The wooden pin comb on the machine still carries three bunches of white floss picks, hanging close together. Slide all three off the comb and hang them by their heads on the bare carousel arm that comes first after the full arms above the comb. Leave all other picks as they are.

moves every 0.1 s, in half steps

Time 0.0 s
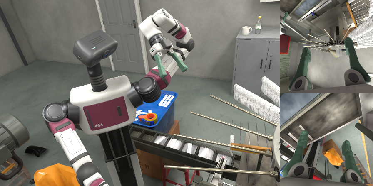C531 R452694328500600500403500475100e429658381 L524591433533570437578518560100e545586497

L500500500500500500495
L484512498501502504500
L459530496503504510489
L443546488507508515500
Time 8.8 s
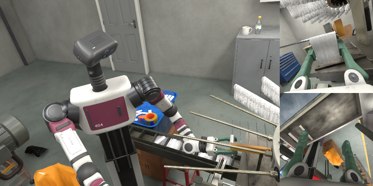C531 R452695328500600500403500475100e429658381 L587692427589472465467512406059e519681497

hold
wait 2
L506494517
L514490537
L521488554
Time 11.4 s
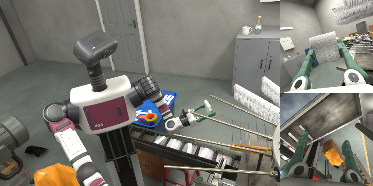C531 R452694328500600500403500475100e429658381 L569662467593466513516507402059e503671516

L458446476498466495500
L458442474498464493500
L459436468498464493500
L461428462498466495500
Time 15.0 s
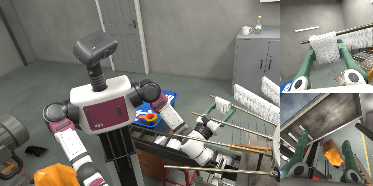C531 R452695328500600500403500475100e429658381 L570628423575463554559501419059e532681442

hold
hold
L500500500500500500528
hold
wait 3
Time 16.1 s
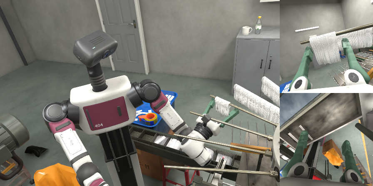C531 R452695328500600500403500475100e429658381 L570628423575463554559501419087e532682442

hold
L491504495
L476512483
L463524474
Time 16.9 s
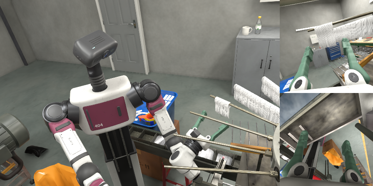C531 R451695327500600500403500475100e429658381 L557639415575463554559501419087e515688437

L469546491
L481532499
L493514502
hold
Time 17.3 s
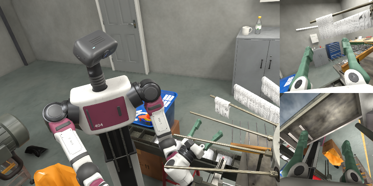C531 R452695328500600500403500475100e429658381 L552646414575463554559501419087e508690438

hold
hold
hold
hold
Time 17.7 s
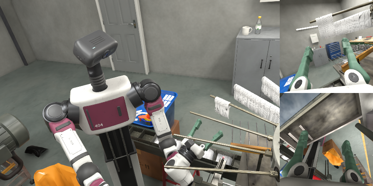C531 R452695328500600500403500475100e429658381 L552646414575463554559501419087e508690438

hold
hold
hold
hold
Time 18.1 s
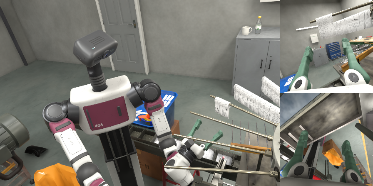C531 R452695328500600500403500475100e429658381 L552646414575463554559501419087e508690438

done
